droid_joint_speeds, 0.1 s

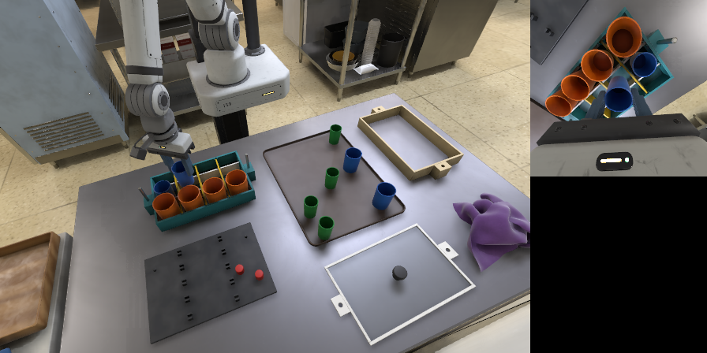R joints 33 29 121 0 30 4, 432 -243 113, 0 0 -100, -61 -80 0, 45. Torso joints 493. Base. Camera 990 -162 649, -62 17 -76, 35 93 -7

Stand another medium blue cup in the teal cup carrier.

[0.00, 0.21, 0.00, 0.00, -0.20, 0.00, 0.70, -0.001, 0.000, 0.000, 0.00]
